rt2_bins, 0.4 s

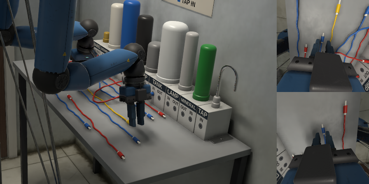R 337 -204 71, -1 -26 -97, -100 1 1, 21. L 340 247 71, 0 26 -97, 100 0 0, 23. Base. Camera -353 -1219 684, 52 77 -38, 85 -53 9

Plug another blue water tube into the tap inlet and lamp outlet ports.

0 128 127 125 127 128 128 198 128 128 125 129 128 127 191 128 128 128
